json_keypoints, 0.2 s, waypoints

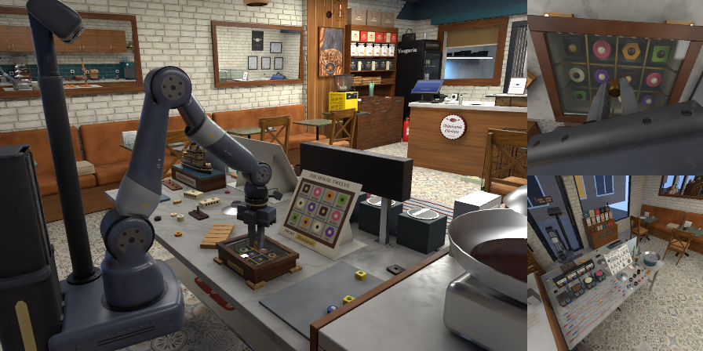R 417 34 72, -3 2 -100, 54 -84 -4, 17. Base. Camera 19 -913 561, 40 88 -26, 91 -42 -3
{"arm": {"points": [421.2, 30.9, 191.4, 407.4, 49.5, 72.3, 427.2, 18.3, 70.8]}, "base": [0.0, 0.0, 0.000]}

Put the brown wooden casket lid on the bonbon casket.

{"arm": {"points": [416.7, 33.1, 188.4, 409.4, 43.9, 68.7, 420.3, 26.8, 68.2]}, "base": [0.1, -0.2, 0.000]}
